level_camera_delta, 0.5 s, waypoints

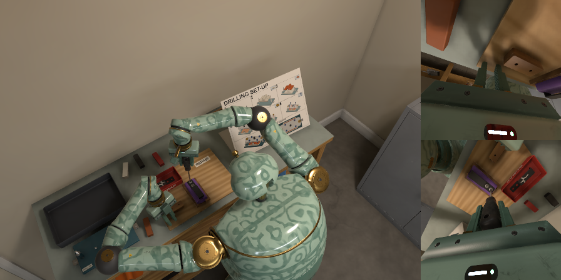R -163 1071 707, -2 100 -2, -100 -1 8, 33. L -240 1245 538, 30 91 -28, 67 0 74, 18. Base. Camera 1269, -5 79 61, 100 6 0

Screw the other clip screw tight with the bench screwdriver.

R498503501498627498467 L500502500500501500501 B500500500
